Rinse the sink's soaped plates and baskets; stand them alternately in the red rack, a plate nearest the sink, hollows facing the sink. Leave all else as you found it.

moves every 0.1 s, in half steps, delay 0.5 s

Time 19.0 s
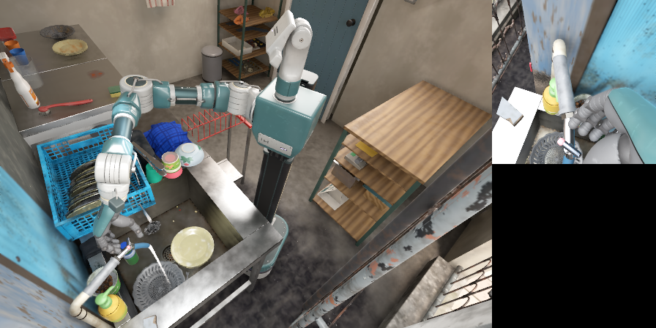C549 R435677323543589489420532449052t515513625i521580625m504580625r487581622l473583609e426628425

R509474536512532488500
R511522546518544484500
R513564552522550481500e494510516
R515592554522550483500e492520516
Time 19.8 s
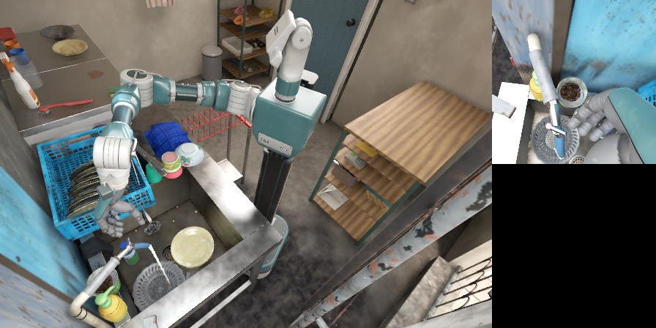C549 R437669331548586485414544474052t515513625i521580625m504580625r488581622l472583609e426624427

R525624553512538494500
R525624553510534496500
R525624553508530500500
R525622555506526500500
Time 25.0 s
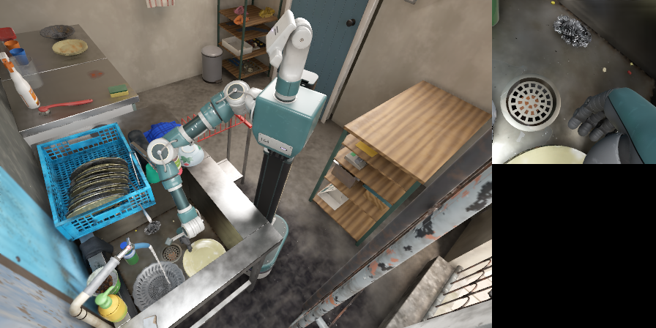C549 R457793372513595472443531577052t515513625i521580625m504580625r488581622l472583609e440681415

R463502467480562501500
R473502475484548500500
R484500484490530500500
R492500494494514502500
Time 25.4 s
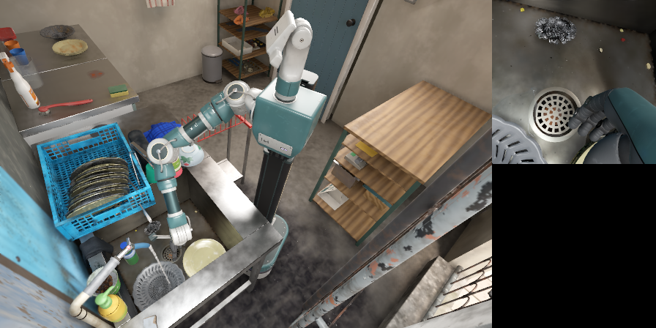C549 R446791361491590458484540590052t515513625i521580625m504580625r488581622l472583609e440681415

hold
R502498502
R502498500500500500500
R502498500
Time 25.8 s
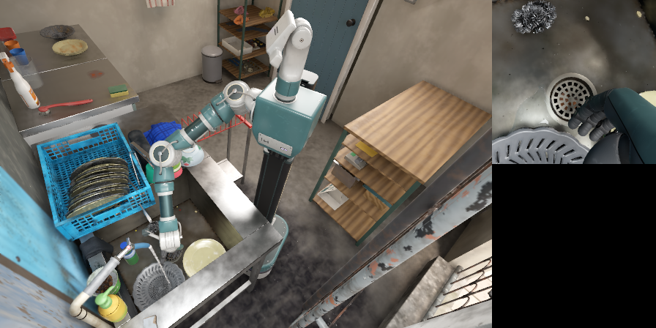C549 R438791354473585455519551584052t515513625i521580625m504580625r488581622l472583609e443684413

hold
hold
hold
hold
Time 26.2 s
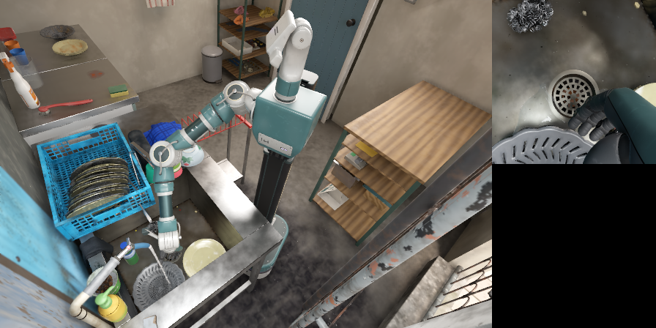C549 R437791354470584454522552582052t515513625i521580625m504580625r488581622l472583609e443684413

hold
hold
hold
hold
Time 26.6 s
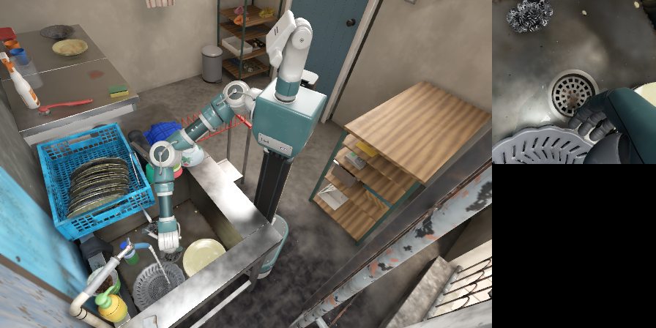C549 R437791354470584454522552582052t515513625i521580625m504580625r488581622l472583609e443684413

hold
hold
hold
hold
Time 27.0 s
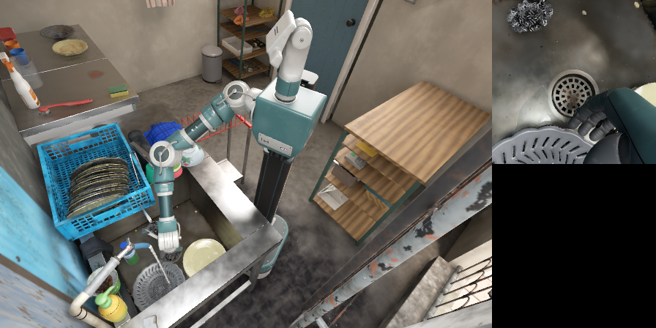C549 R437791354471584454522552582052t515513625i521580625m504580625r488581622l472583609e443684413

hold
hold
hold
hold
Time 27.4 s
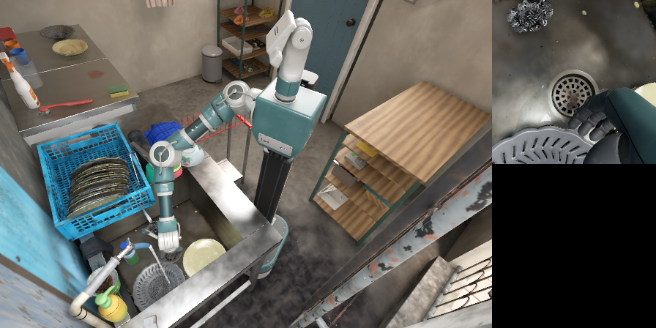C549 R437791354471584454522552582052t515513625i521580625m504580625r488581622l472583609e443684413

hold
hold
hold
hold
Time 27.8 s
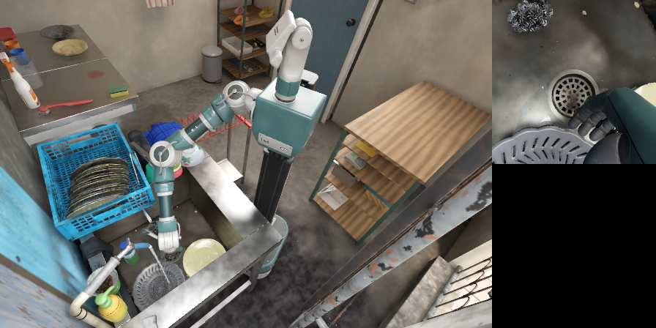C549 R437791354471584454522552582052t515513625i521580625m504580625r488581622l472583609e443684413

hold
hold
hold
hold
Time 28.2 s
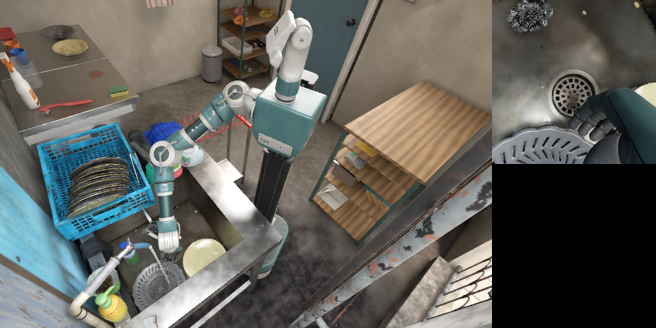C549 R437791354471584454522552582052t515513625i521580625m504580625r488581622l472583609e443684413

hold
hold
hold
hold
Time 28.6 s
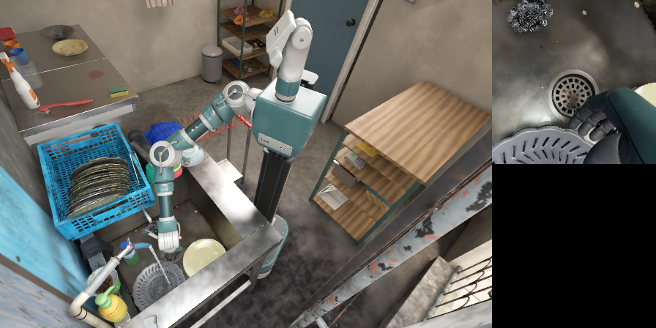C549 R437791354471584454522552582052t515513625i521580625m504580625r488581622l472583609e443684413

hold
hold
hold
hold
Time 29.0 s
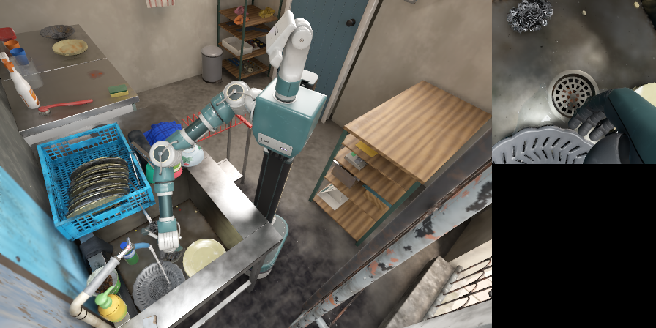C549 R437791354471584454522552582052t515513625i521580625m504580625r488581622l472583609e443684413

hold
hold
hold
hold
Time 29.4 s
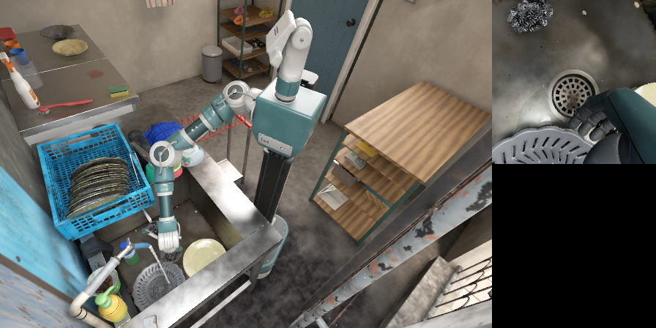C549 R437791354471584454522552582052t515513625i521580625m504580625r488581622l472583609e443684413

hold
hold
hold
R502500502502492498500t500498500i500502500m500502500r500502500l500502500
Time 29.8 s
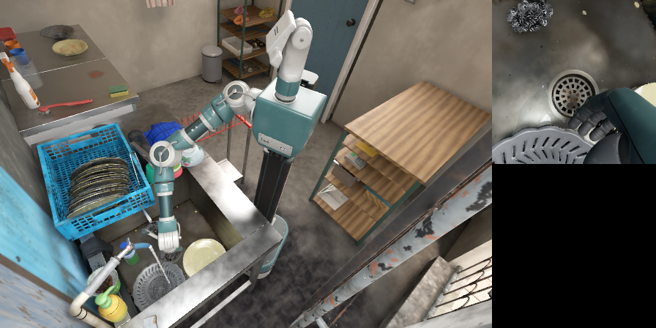C549 R437791354471584454522552582052t515513625i521580625m504580625r488581622l472583609e443684413

R500504504504484496500t500497500i500503500m500503500r500503500
R498512508506474492500l500502500
R498522510506468488500i500501500
R498530510506470488500
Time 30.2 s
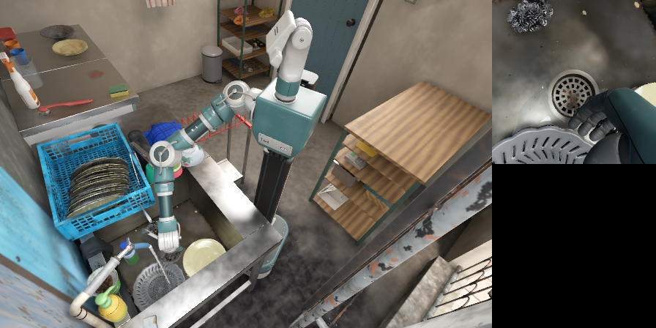C549 R437791354471584454522552582052t515513625i521580625m504580625r488581622l472583609e443684413

R500536506504478490500
R502536498502488494500
R502534492
R500522482
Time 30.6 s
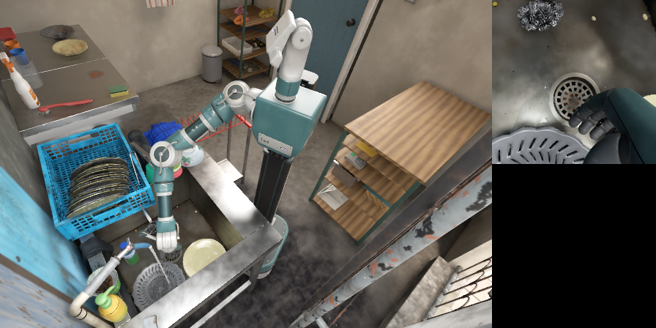C549 R437793355481586454513549586057t515511625i521583625m504583625r487583622l472585609e443684413

R497512478
R497504476
R497500480
R500496488
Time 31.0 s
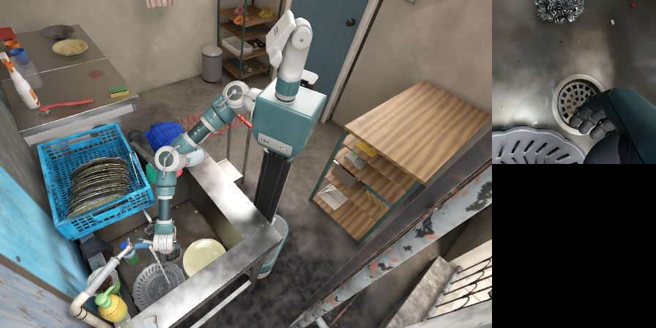C549 R437801355493588454504547588057t515511625i521583625m504583625r487583622l472586609e447688412

hold
R502494506500506502500
R504494512500514506500
R508494512500526510500
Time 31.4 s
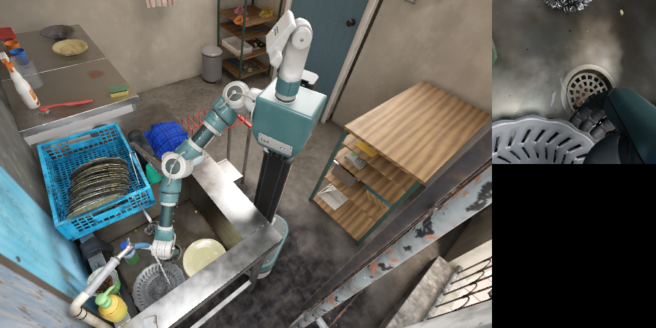C549 R436804351493588454504546588057t515511625i521583625m504583625r487583622l472586609e454692407

R512494506498534512500
R510494500498532510500
R508496498500524508500
hold
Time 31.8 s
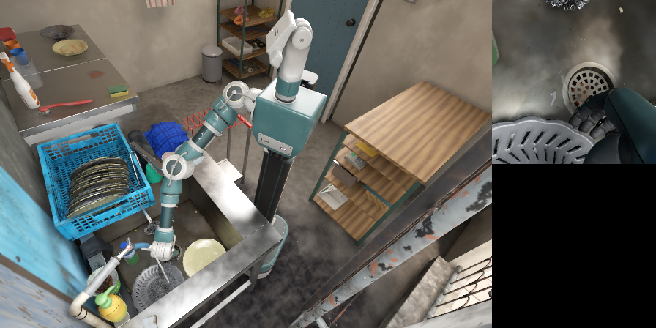C549 R436803350490588454506546588057t515511625i521583625m504583625r487583622l472586609e455692405

hold
hold
hold
hold
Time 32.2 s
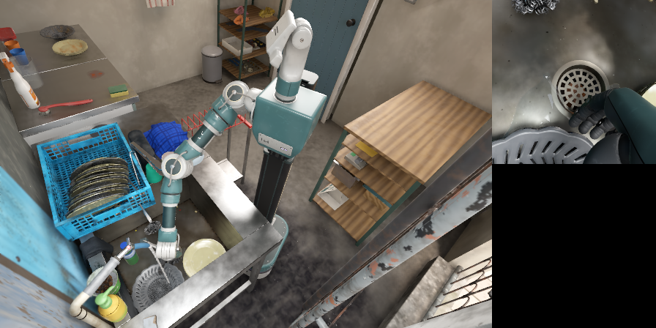C549 R437802351475587458521548585057t515511625i521583625m504583625r487583622l472586609e454692406

hold
hold
hold
hold
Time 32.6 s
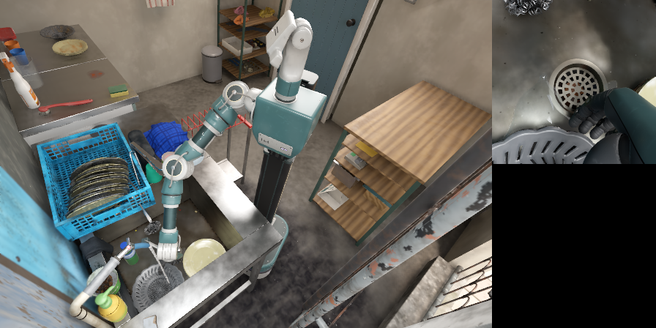C549 R437802351472587459523548585057t515511625i521583625m504583625r487583622l472586609e455692405

hold
Ri500505500m500505500r500506500l499494501
hold
Rm500505500r500505500l499494501
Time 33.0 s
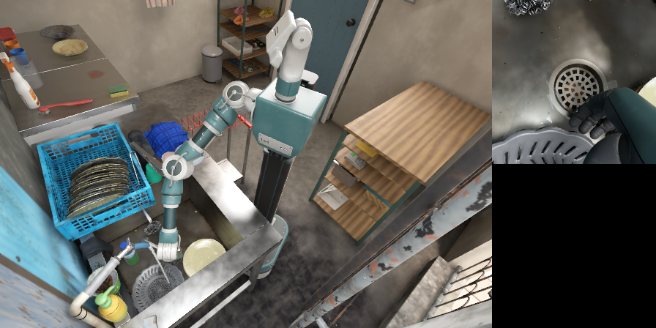C549 R437802351472587459523548585057t515511625i521583625m504583625r487583622l472586609e455692405

Rm500503500l499494501
Rl499494500
Rl500494500
Rl500494500
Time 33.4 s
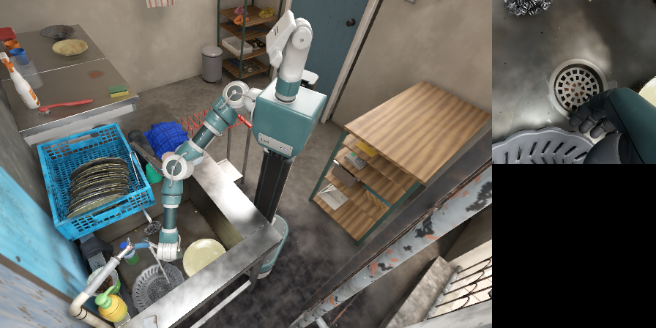C549 R437802351472587459523548585058t515511625i521584625m504584625r487585622l472584609e455692405

Rl500494500
Rl500494500
Rl500494500
Rl500494499
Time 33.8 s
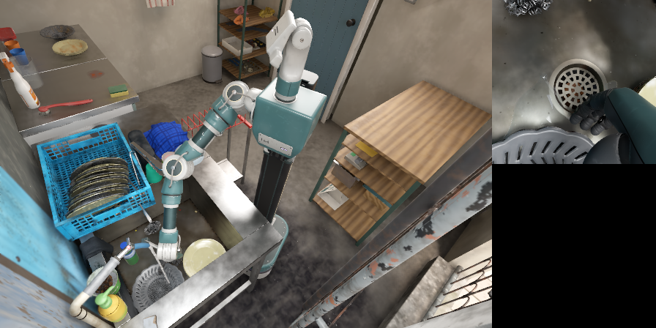C549 R437802351472587459523548585063t515510625i521588625m504589625r487589622l470575610e455692405

Rl501494499
Rl501494499
Rl502495499
R502496502l502495499
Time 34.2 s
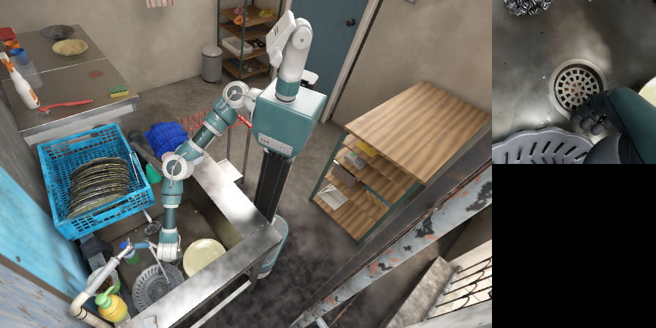C549 R437802351472587459523548585063t515510625i521588625m504590625r487589622l470568610e455692405

R500490500498500502500l502495499
R500482500498500504500l502495498
R502476498496498506500l502495498
R502474498494494508500l502496498
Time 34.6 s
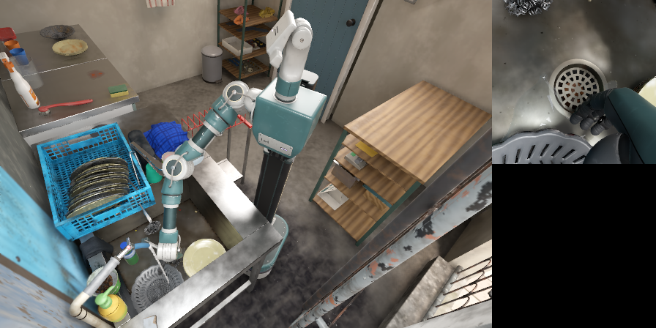C549 R437802351472587459523548585063t515510625i521588625m504590625r487589622l471560609e455692405

R500476498490490508500
R500476496486486506500
R500476494482480506500
R500476492480474505500
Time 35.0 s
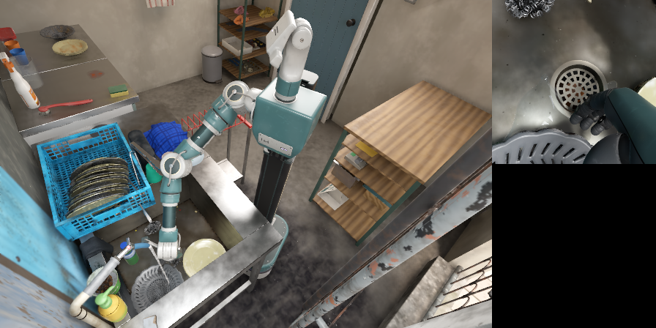C549 R437800351471586458522549584063t515510625i521588625m504590625r487589622l473554608e453691406

R502480490476466503500
R502480488474462503500
R502484490478466501500
R502488494484474500500
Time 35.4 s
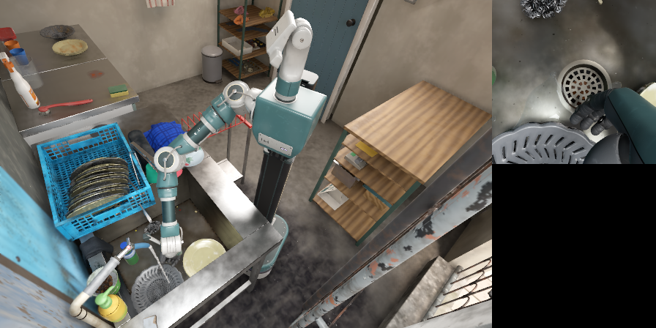C549 R436795350470581449513556582063t515510625i521588625m504590625r487589622l475551606e447687409

R502494498492486500500
R504498500498494500500
R502498500
hold
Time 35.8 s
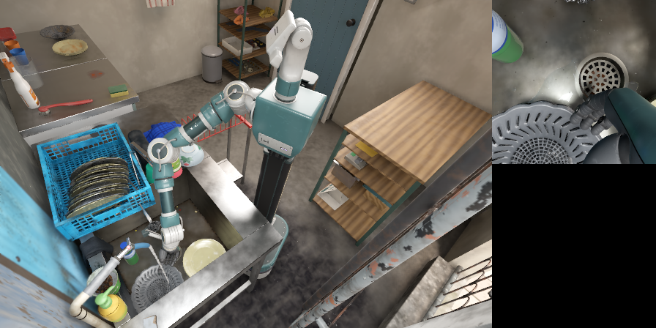C549 R437791346483570430493570571063t515510625i521588625m504590625r487589622l475551606e440683417

hold
hold
R500498500
hold
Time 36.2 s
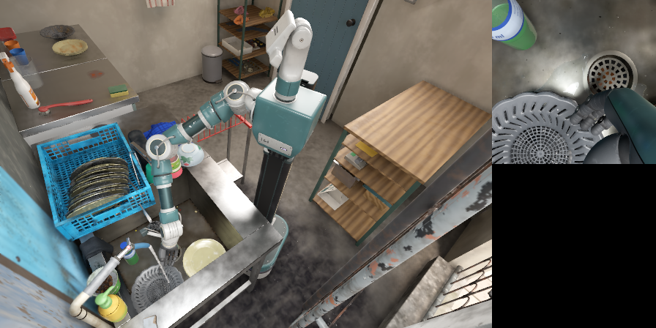C549 R437790346490566426486573567063t515510625i521588625m504590625r487589622l475551606e438682420

R500498500
hold
hold
R502500504502504500500t500503500i500496500m500496500r500496500l497530503
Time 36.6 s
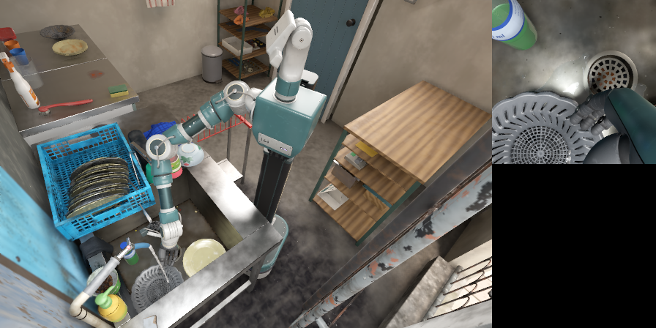C549 R437790346490566426486573567063t515510625i521588625m504590625r487589622l475551606e438681420

R502500506504508500500i500495500m500495500l498532503
R504502508508514498500i500495500m500495500r500496500
R506502512512520496500i500496500m500495500r500495500
R508504512516522496500t500502500i500499500m500499500r500495500
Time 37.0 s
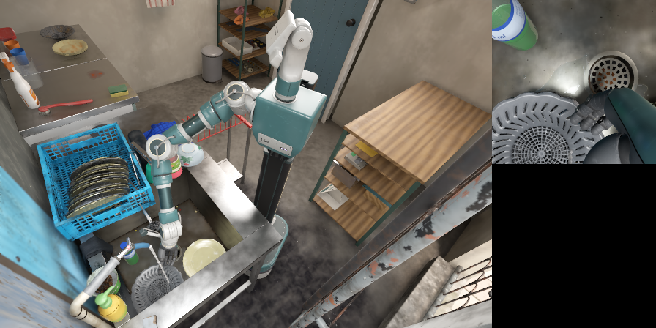C549 R437789345490566426486573567063t515510625i521588625m504590625r487589622l475551606e438681420

R506504512518524496500t500506500i500498500m500499500
R504504512518526496500t499500500m500498500e513502476
R506504514516526496500t500498500m500497500e513502476
R504504514516524496500
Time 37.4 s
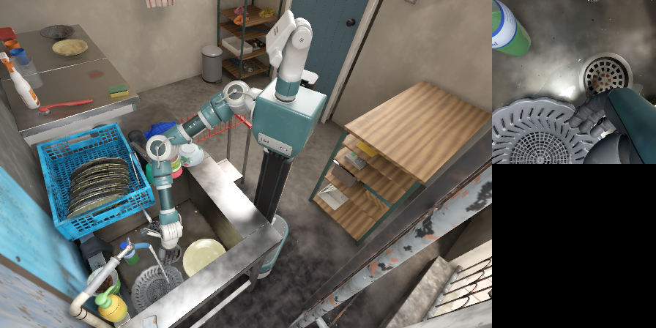C549 R437790347486569429492570571056t515513625i521583625m504585625r487585622l473582609e439682419

R504502512514522496500
R504502510512518498500
R504502506508512498500
hold
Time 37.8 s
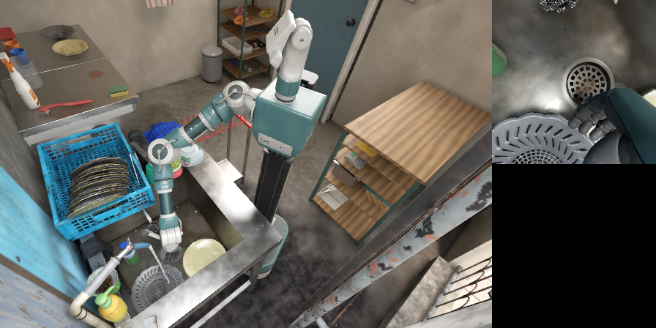C549 R437792350477578442508561579051t515516625i521581625m504582626r487581622l473583609e441683415

R502498502
hold
hold
R500506500502500500500t500498500i500502500m500502500r500502500l500502500
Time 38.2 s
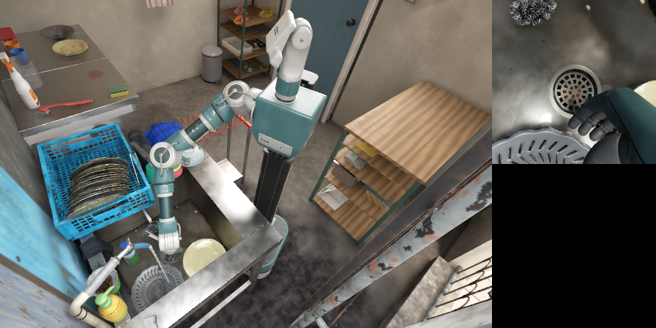C549 R437793353471584453521553582052t515513625i521580625m504581626r487581622l473583609e443683412

R500514498504500500500t500497500l500503500
R502526496506500500500t500498500i500502500m500502500r500502500
R502532494506500500500
R500534496
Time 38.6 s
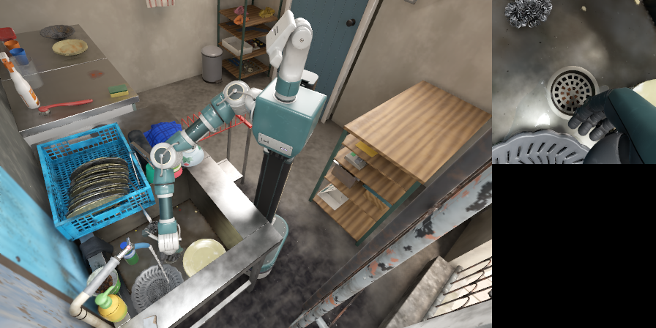C549 R438793353471584454522552582052t515513625i521580625m504581626r487581622l473583609e444684411

R498528494502502500500
R500520496
R502510498
R502504500
